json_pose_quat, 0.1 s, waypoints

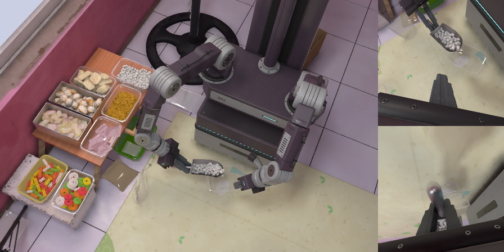R 395 -140 132, -13 70 -70, -97 -23 -6, 17. L 447 82 285, -3 -44 -90, -75 61 -27, 0. Camera 1182 156 1835, -49 -19 -85, -43 90 4
{"right": {"position": [0.395, -0.140, 0.132], "rotation": [0.258, -0.732, 0.562, 0.286], "gripper": 0.017}, "left": {"position": [0.447, 0.082, 0.285], "rotation": [0.108, 0.395, -0.890, 0.200], "gripper": 0.000}}

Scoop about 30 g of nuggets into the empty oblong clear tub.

{"right": {"position": [0.390, -0.120, 0.122], "rotation": [0.255, -0.774, 0.510, 0.276], "gripper": 0.000}, "left": {"position": [0.447, 0.082, 0.286], "rotation": [0.106, 0.388, -0.893, 0.201]}}
